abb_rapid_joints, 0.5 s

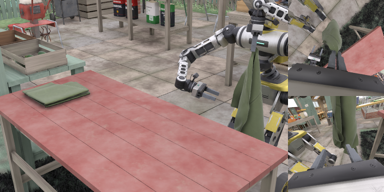R joints 43 47 -63 89 138 -73 -97, 361 -83 807, -37 90 -24, 92 38 0, 63. L joints 123 35 -79 107 118 -107 -157, 351 115 1112, 14 0 -99, 81 58 11, 5. Torso joints 318. Base. Camera 1834 1009 1609, -60 -69 -40, -74 67 -3
T_ROB_R: MoveAbsJ [42.9,47.0,-63.2,89.2,137.9,-73.1,-96.9], vmax, fine, tool0;
T_ROB_R: g_MoveTo 63.4;
T_ROB_L: MoveAbsJ [123.1,35.3,-78.8,106.7,118.2,-107.2,-156.8], vmax, fine, tool0;
T_ROB_L: g_MoveTo 4.6;
Set_torso [318.2];
Set_base [0.0,0.0,0.0];

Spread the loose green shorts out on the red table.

T_ROB_R: MoveAbsJ [46.3,41.9,-64.9,85.7,135.6,-77.3,-95.6], vmax, fine, tool0;
T_ROB_R: g_MoveTo 60.4;
T_ROB_L: MoveAbsJ [122.9,34.8,-77.6,107.8,119.0,-107.7,-159.2], vmax, fine, tool0;
T_ROB_L: g_MoveTo 0.0;
Set_base [0.1,0.0,0.0];
